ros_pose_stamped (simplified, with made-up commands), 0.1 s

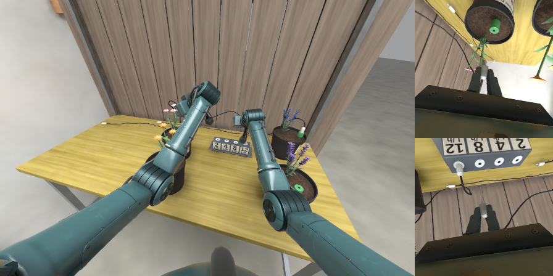R 753 -115 194, 81 3 -59, -3 100 1, 14. L 661 171 291, 54 62 -57, -78 63 -4, 14. Base. Camera 117 7 546, 82 7 -57, 9 -100 0
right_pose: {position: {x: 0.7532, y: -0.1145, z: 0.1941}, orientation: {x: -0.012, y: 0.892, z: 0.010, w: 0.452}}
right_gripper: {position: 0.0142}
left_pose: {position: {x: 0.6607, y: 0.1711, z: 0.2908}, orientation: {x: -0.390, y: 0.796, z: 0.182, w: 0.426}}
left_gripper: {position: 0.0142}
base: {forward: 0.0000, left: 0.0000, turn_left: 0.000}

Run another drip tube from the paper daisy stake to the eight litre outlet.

right_pose: {position: {x: 0.7595, y: -0.1029, z: 0.1550}, orientation: {x: -0.008, y: 0.886, z: 0.009, w: 0.464}}
right_gripper: {position: 0.0000}
left_pose: {position: {x: 0.6662, y: 0.1783, z: 0.2556}, orientation: {x: -0.429, y: 0.777, z: 0.211, w: 0.410}}
left_gripper: {position: 0.0000}
base: {forward: 0.0001, left: 0.0001, turn_left: 0.000}
